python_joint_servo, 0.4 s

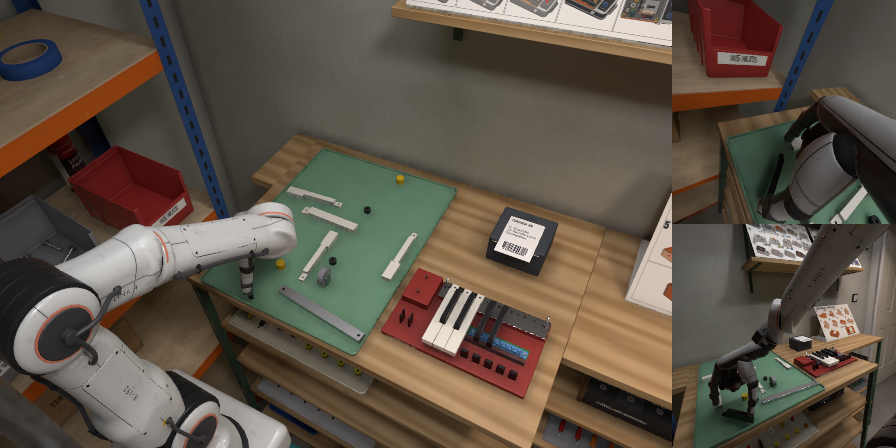R joints 3 -14 140 42 52 -89, 425 145 935, -13 23 -96, 78 63 5, 66, tips 21 7 177, 21 126 178, 9 62 105, -14 57 94, -30 55 84. Torso joints 443. Base. Camera -86 -450 1801, 58 38 -71, 47 -88 -9
arm.servo_j([0.047, -0.241, 2.443, 0.725, 0.911, -1.546])
arm.gripper.move(0.066)
arm.move_thumb(0.021, 0.007, 0.177)
arm.move_index(0.021, 0.126, 0.178)
arm.move_middle(0.009, 0.062, 0.105)
arm.move_ring(-0.014, 0.057, 0.094)
arm.move_little(-0.030, 0.055, 0.084)
torso.move(0.443)
base.move(0.000, 0.000, 0.000)

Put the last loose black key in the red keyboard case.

arm.servo_j([0.049, -0.235, 2.440, 0.728, 0.911, -1.550])
arm.move_index(0.021, 0.125, 0.178)
arm.move_little(-0.030, 0.055, 0.085)
